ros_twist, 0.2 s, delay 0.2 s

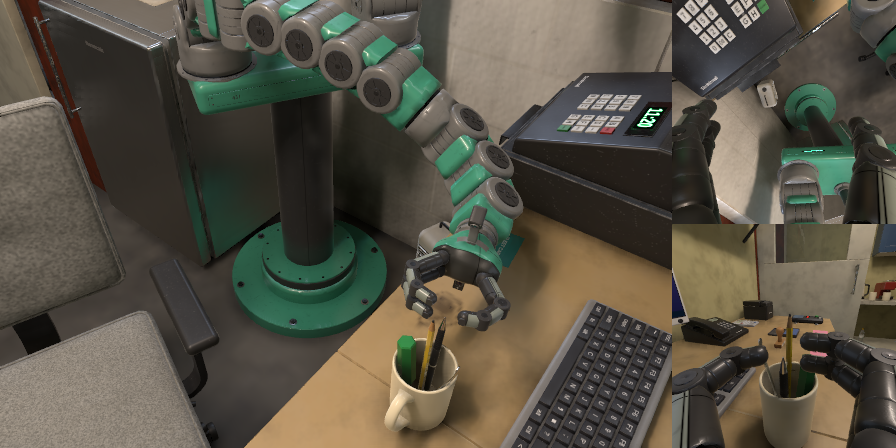R 931 -115 914, 70 -71 9, -71 -70 6, 28, tips 0 -23 130, 12 22 130, -12 22 131. L 482 254 1143, 0 0 -100, -11 -99 0, 126, tips 0 75 145, 12 -74 147, -12 -74 147. Camera 1269 -380 1428, -70 26 -67, 36 93 0

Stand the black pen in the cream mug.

right_twist: {linear: {x: -0.117, y: 0.124, z: 0.071}, angular: {x: 0.00, y: 0.00, z: 0.00}}
right_gripper: {position: 0.028}
right_thumb: {thumb_x: 0.000, thumb_y: 0.000, thumb_z: 0.000}
right_index: {index_x: 0.000, index_y: 0.000, index_z: 0.000}
right_middle: {middle_x: 0.000, middle_y: 0.000, middle_z: 0.000}
left_twist: {linear: {x: 0.000, y: 0.000, z: 0.000}, angular: {x: 0.00, y: 0.00, z: 0.00}}
left_gripper: {position: 0.126}
left_thumb: {thumb_x: 0.000, thumb_y: 0.000, thumb_z: 0.000}
left_index: {index_x: 0.000, index_y: 0.000, index_z: 0.000}
left_middle: {middle_x: 0.000, middle_y: 0.000, middle_z: 0.000}
